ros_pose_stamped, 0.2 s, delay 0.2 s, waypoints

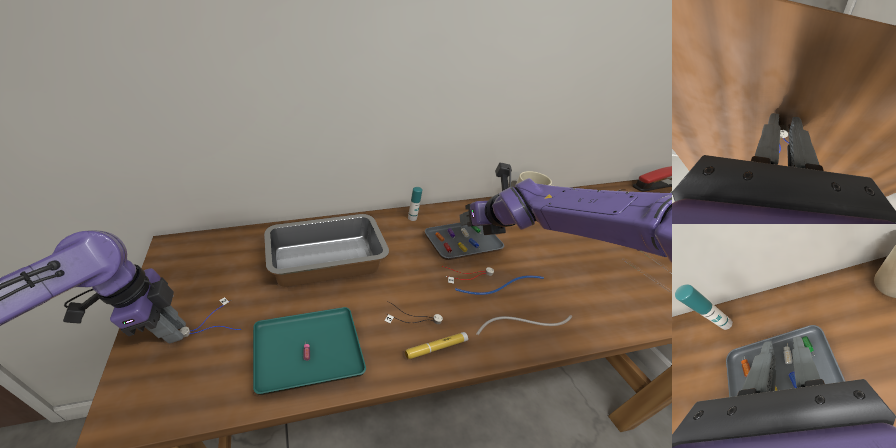R 694 -467 61, 70 -7 -71, -10 -99 0, 26. L 542 211 16, 0 -26 -97, 100 -1 1, 16. Base. Head -11 39. Camera 134 -17 557, 76 -15 -63, -20 -98 0
right_pose: {position: {x: 0.6939, y: -0.4674, z: 0.0606}, orientation: {x: 0.924, y: -0.047, z: 0.380, w: 0.020}}
right_gripper: {position: 0.0258}
left_pose: {position: {x: 0.5419, y: 0.2114, z: 0.0163}, orientation: {x: 0.706, y: 0.696, z: -0.092, w: 0.094}}
left_gripper: {position: 0.0161}
base: {forward: 0.0000, left: 0.0000, turn_left: 0.000}
head: {pan: -0.197, tilt: 0.677}

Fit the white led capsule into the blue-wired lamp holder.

right_pose: {position: {x: 0.6941, y: -0.4675, z: 0.0524}, orientation: {x: 0.925, y: -0.050, z: 0.375, w: 0.016}}
right_gripper: {position: 0.0198}
left_pose: {position: {x: 0.5418, y: 0.2116, z: 0.0168}, orientation: {x: 0.706, y: 0.696, z: -0.092, w: 0.094}}
left_gripper: {position: 0.0117}
base: {forward: 0.0000, left: 0.0000, turn_left: 0.001}
head: {pan: -0.201, tilt: 0.677}
